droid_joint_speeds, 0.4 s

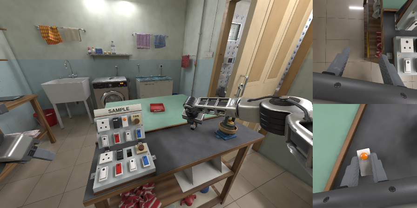R joints 98 35 -114 65 -110 69 85, 638 -352 35, 37 -41 -84, -74 -68 0, 24. L joints 101 80 -83 135 -102 82 53, 404 282 151, 53 -3 -85, -5 -100 0, 59. Torso joints 299. Base. Camera 131 -17 409, 91 -17 -39, -18 -98 0

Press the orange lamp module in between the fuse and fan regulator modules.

[0.22, 0.08, 0.06, 0.26, 0.04, 0.21, -0.03, 0.88, 0.00, 0.00, 0.00, 0.00, 0.00, 0.00, 0.00, 0.47, 0.000, 0.000, 0.000, 0.000]
